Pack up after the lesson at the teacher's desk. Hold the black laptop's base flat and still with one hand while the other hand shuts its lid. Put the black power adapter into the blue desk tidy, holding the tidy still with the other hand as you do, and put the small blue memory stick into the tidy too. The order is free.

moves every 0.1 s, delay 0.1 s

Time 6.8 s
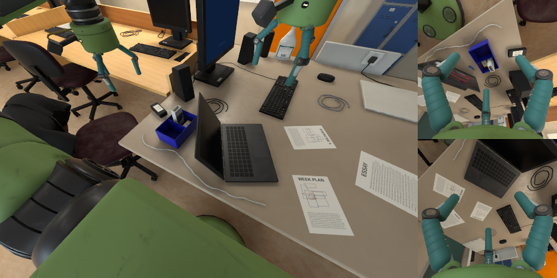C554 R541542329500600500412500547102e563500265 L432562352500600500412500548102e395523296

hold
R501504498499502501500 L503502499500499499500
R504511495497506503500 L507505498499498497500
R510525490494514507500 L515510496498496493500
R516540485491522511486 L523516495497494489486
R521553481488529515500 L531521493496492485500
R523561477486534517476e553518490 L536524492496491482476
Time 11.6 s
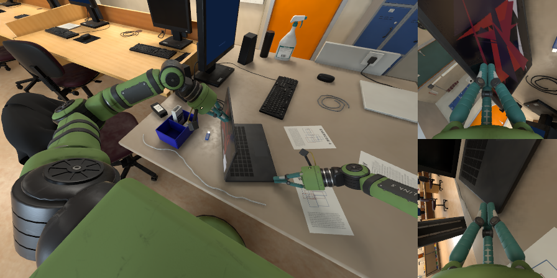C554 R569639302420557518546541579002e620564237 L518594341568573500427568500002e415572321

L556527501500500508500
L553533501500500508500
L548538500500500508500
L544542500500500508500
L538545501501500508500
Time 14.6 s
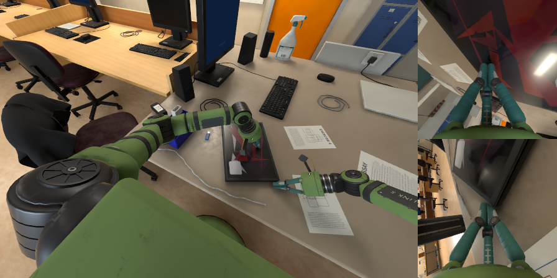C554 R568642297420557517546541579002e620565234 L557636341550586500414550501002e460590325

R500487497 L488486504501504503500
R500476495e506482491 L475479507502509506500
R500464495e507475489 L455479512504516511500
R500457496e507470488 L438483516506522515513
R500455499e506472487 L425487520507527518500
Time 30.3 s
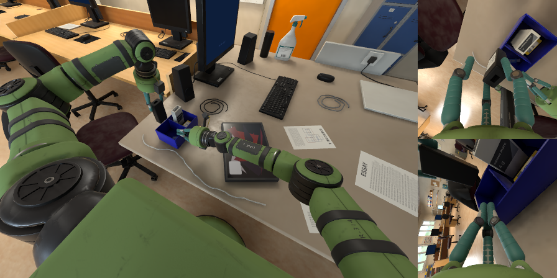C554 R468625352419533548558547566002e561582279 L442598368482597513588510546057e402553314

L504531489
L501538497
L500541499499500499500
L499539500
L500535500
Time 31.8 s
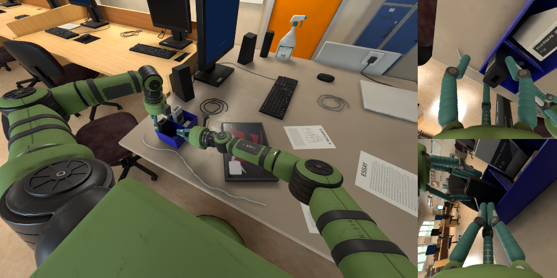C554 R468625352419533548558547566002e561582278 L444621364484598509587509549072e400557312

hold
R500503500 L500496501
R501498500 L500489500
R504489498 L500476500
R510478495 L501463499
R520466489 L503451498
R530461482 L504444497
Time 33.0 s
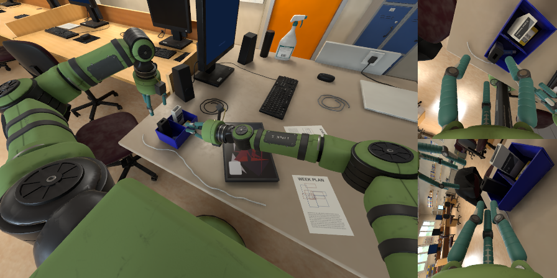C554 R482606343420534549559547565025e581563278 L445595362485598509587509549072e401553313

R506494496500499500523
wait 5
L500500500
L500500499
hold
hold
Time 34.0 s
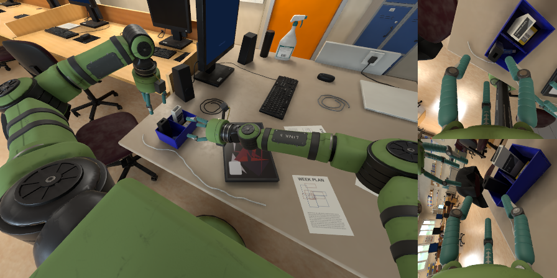C554 R485604341419534548559547566061e585560276 L445594362484598509587509549072e401553313

hold
hold
hold
hold
hold
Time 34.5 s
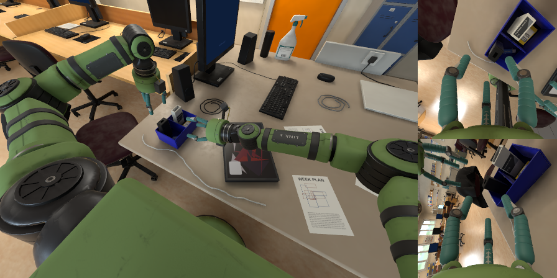C554 R485604341419534548559547566061e585560276 L445594362484598509587509549072e401553313

hold
hold
hold
hold
hold
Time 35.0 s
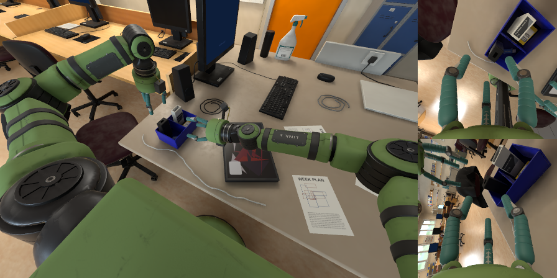C554 R485604341419534548559547566061e585560276 L445594362484598509587509549072e401553313

done
